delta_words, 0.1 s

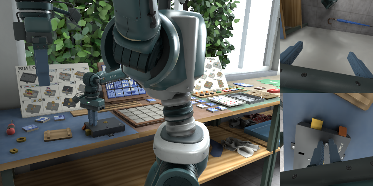R -214 409 1014, 0 100 1, -86 0 51, 13. L -217 93 507, 1 100 0, 43 0 -90, 110. Base. Camera 452, 0 25 97, 100 -2 0

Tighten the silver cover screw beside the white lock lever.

R right 1 down 1 ccw 27 open 1 L right 0 B500500500
